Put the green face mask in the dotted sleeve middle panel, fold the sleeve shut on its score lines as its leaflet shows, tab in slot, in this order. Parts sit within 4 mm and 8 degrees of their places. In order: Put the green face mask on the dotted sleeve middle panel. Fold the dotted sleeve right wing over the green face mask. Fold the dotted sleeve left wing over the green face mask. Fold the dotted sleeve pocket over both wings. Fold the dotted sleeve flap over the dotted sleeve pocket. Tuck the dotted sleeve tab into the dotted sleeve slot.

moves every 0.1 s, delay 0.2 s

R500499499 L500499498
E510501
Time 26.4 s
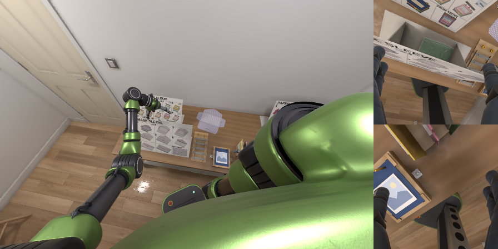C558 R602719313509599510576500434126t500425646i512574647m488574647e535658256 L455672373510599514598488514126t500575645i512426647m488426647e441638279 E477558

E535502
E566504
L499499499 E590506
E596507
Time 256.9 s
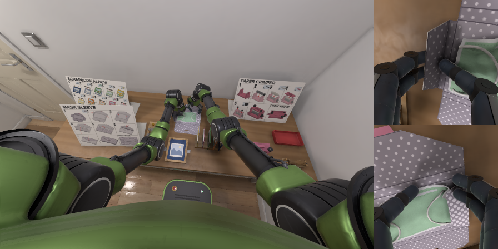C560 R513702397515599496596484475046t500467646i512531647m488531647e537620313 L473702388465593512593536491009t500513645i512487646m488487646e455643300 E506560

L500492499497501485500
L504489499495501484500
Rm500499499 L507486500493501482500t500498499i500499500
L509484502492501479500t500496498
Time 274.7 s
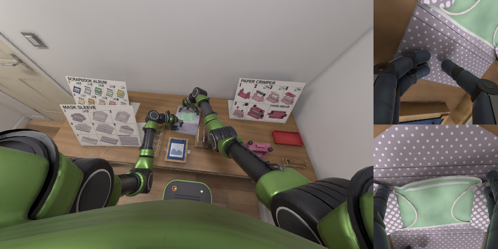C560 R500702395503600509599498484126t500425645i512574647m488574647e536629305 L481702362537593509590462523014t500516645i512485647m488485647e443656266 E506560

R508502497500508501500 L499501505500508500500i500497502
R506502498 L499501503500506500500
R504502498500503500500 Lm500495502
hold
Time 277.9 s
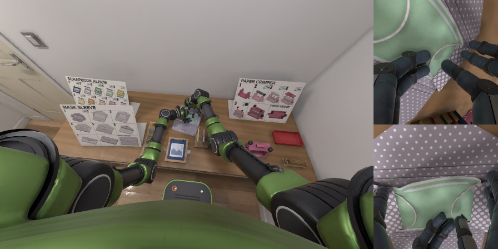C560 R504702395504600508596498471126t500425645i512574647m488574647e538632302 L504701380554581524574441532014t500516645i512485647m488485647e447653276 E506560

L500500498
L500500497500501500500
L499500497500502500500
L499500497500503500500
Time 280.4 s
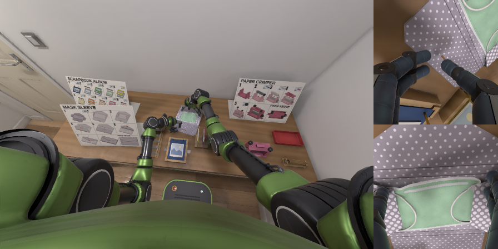C560 R504702395504600508596498471126t500425645i512574647m488574647e538632302 L479698356535592519581460543014t500516645i512485647m488485647e442657252 E506560

L499507498
L500504499
hold
hold
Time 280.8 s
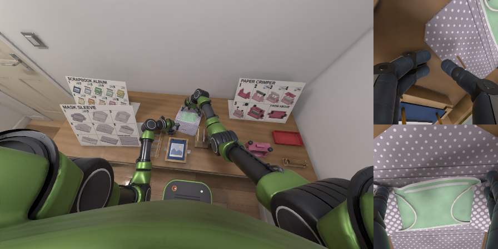C560 R504702395504600508596498471126t500425645i512574647m488574647e538632302 L475701354532593518582464545014t500516645i512485647m488485647e442657250 E506560

hold
L501501500
L502502501
L502502501
L502502501
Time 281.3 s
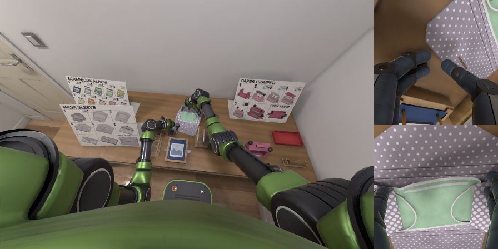C560 R504702395504600508596498471126t500425645i512574647m488574647e538632302 L475702354532593518582464545014t500516645i512485647m488485647e442657250 E506560

L501501500500499500500
hold
hold
hold
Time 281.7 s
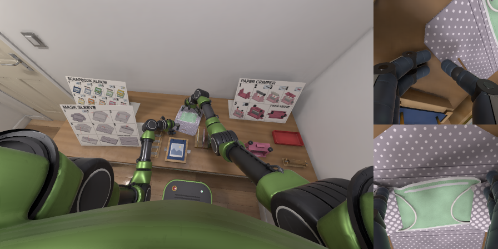C560 R504702395504600508596498471126t500425645i512574647m488574647e538632302 L475702354532593518582464545014t500516645i512485647m488485647e442657250 E506560

L501500501499500500500
L501500502498500499500
L502500503
L502500503498500499500
L502500503
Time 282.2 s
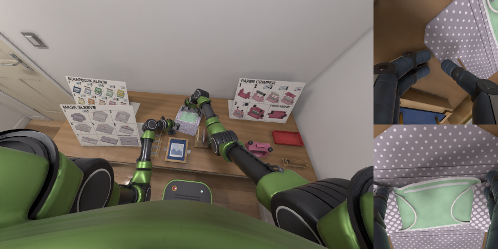C560 R504702395504600508596498471126t500425645i512574647m488574647e538632302 L476702355532593517581464546014t500516645i512485646m488485647e442657251 E506560

hold
L501499502
L501498501
L501496501
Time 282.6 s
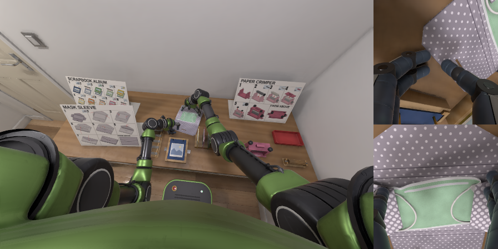C560 R504702395504600508596498471126t500425645i512574647m488574647e538632302 L476702356532593515581464546014t500516645i512485647m488485647e442657252 E506560

L501495501
L501494501
L500493500i500502499
Li500503499
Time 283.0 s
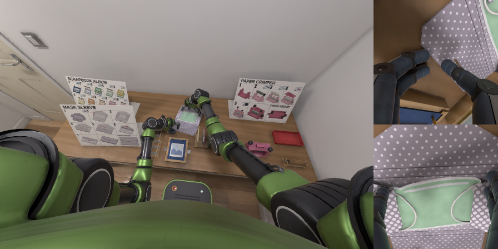C560 R504702395504600508596498471126t500425645i512574647m488574647e538632302 L476701356533593515581464547015t500516645i512483647m488485647e442657253 E506560

Rt500500501
Li500504499
L501499500
hold
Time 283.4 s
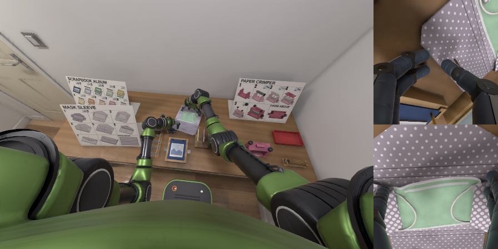C560 R504702395504600508596498471126t500425646i512574647m488574647e538632302 L476700356533593515581464546015t500516645i512483647m488485647e442657253 E506560

Li500504499
Rt500501500
Rt500501499
L500500499i500505499
L499502498501501500500
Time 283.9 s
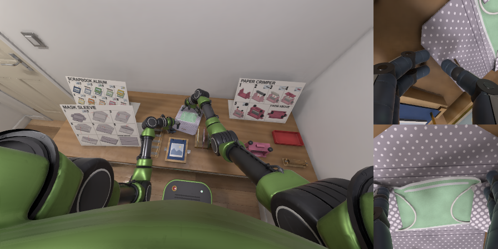C560 R504702395504600509596498471126t500425646i512574647m488574647e538632302 L476700356532593515581464547014t500516645i512484647m488485647e442657253 E506560

L499503497i500505498
L499505496
L499506496500501500500
Rm500497501 L499506497
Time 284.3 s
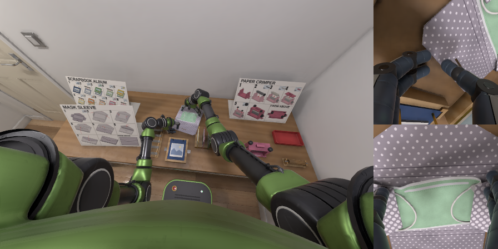C560 R504702395504600508596498471126t500425645i512574647m488574647e538632302 L476700356533593515581464546013t500516645i512486646m488485647e442657252 E506560

L500505498i500498501
L501503500i500497501
L502501502
Rt500500501 L502500504
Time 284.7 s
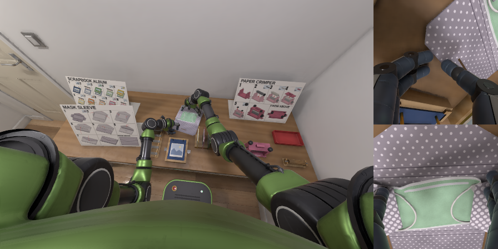C560 R504702395504600508596498471126t500425645i512574647m488574647e538632302 L475702355533593515582464545012t500516645i512488646m488485647e442657252 E506560

L502498504
L502495503i500499501
L502492502500501500500i500499501
L501489502
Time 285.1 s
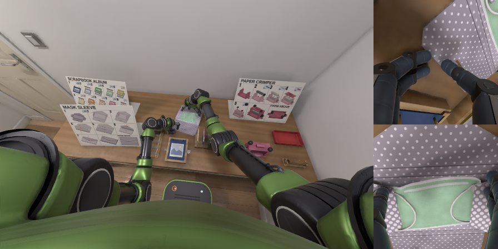C560 R504702395504600508596498471126t500425646i512574647m488574647e538632302 L476702356533593515582464545014t500516645i512485646m488485647e442657253 E506560

L501487502500502500500
L501485503500503500500
Rt500501500 L502482505500505500500i500502499
L502481506501506500500
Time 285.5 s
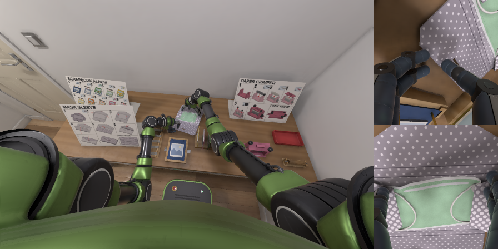C560 R504702395504600508596498471126t500425646i512574647m488574647e538632302 L476699357533593514582464544015t500516645i512483648m488485647e442657254 E506560

L503480508501506500500i500503499
L504479510500506500500i500504498
L505479512500507500500i500505498
L506480514500508500500i500506498
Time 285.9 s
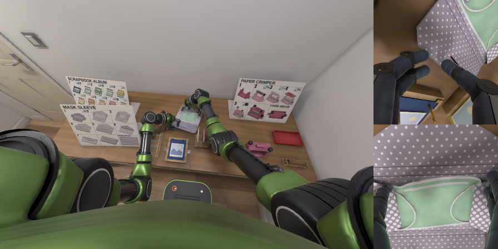C560 R504702395504600509596498471126t500425646i512574647m488574647e538632302 L477693359534593513585464539015t500516645i512482648m488485647e442657258 E506560

L507481516500508500500
L508482518500509500500i500506499
Rt500500499 L507485515500507500500
Rm500498501 Li500505499
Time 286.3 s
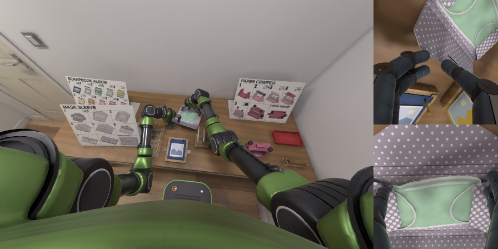C560 R504702395504600509596498471126t500425646i512574647m488574647e538632302 L478687363534593510588465532014t500516645i512484646m488485647e443656266 E506560

L502495504
hold
Li500501499
Rt500500501
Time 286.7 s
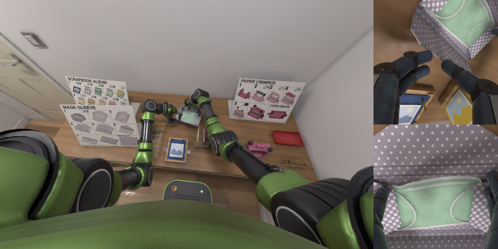C560 R511701391504600508596498472126t500425645i512574647m488574647e545632298 L486684362535593508589465529013t500516645i512487646m488485647e450654267 E506560

hold
Li500499500
hold
hold
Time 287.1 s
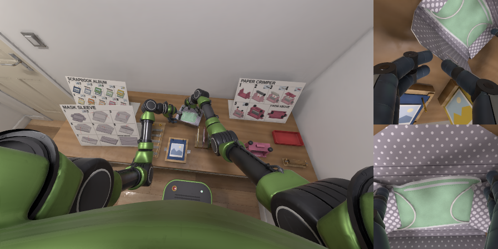C560 R504702395504600508596498471126t500425645i512574647m488574647e538632302 L479684366535593508589464528013t500516645i512487646m488485647e443654272 E506560

Li500499501
hold
Li500499501
Rm500498500
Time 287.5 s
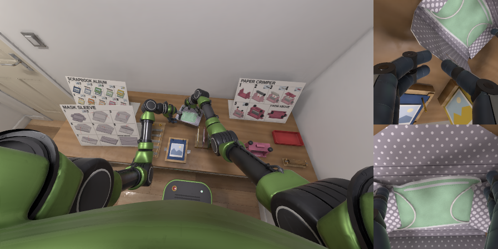C560 R504702395504600508596498471126t500425646i512574647m488574647e538632302 L479684367535593508589464528013t500516645i512486646m488485647e443654272 E506560

L501499500500501500500
L502498505500505500500
L504496512500510500500
Rm500498501 L505495518500513500500
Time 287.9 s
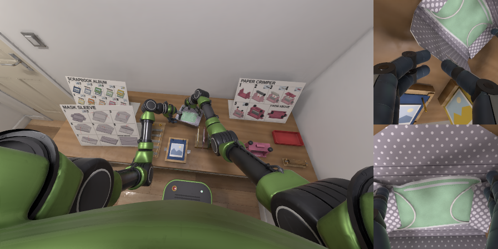C560 R504702395504600508596498471126t500425646i512574647m488574646e538632302 L479684367535593508589464527014t500516645i512485647m488485647e443654272 E506560

L506495521500515500500
L506497521500516500500i500500499
L506499520500516500500
L505504516499515500500
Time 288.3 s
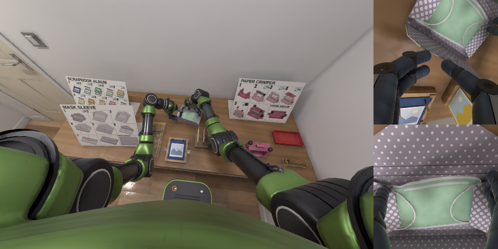C560 R504702395504600508596498471126t500425646i512574647m488574646e538632302 L481683372535593503592465515014t500516645i512486647m488485647e443652281 E506560

Rm500498502 L503510511498512500500
L501514506498508500500
L499516503499505500500i500499501
Rm500497501 L499512501
